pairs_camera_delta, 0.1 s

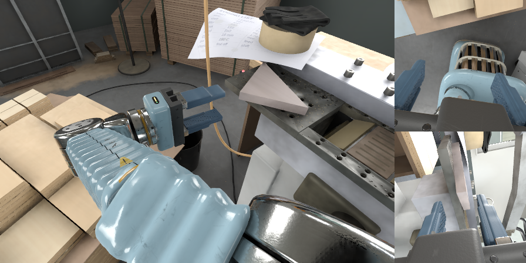R 32 -50 394, 89 -33 31, 0 -69 -73, 46. L -424 54 316, 0 69 72, 83 -41 39, 94. Camera 871, 0 -69 -73

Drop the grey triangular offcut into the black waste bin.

R: position x=+7 y=-3 z=+2 rotation rx=+0.0 ry=+0.4 rz=+0.3 | L: position x=+0 y=+0 z=+0 rotation rx=+0.0 ry=+0.0 rz=+0.0
